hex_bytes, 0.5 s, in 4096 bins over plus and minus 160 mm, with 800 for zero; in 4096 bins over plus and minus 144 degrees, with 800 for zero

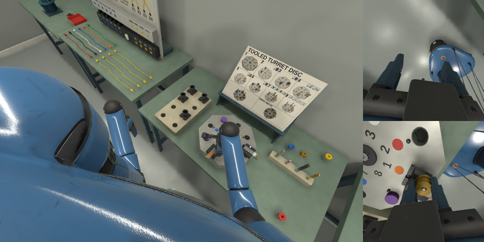R 190 797 309, -1 100 0, -9 0 -100, 29. L -293 786 413, 0 100 0, 97 0 -24, 74. Base. Head 28 58. Camera 1742, 0 85 53, 100 0 0

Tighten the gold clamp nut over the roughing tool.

8078008008017FF85FC92800800800800800800358800800800800800
